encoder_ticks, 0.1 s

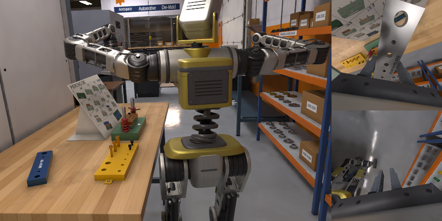R joints 123 85 -107 117 100 -104 12, 337 -384 1083, 0 0 -100, 34 -94 0, 18. L joints 124 62 -106 90 119 -109 72, 401 334 1159, -18 -16 -97, 66 -75 1, 56. Torso joints 447. Base. Camera -926 217 1283, 96 -9 -25, -10 -99 -4
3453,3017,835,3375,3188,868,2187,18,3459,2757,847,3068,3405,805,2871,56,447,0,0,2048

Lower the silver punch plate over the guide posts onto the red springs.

3453,3020,835,3376,3187,868,2185,18,3445,2764,860,3136,3408,811,2827,46,448,0,0,2048
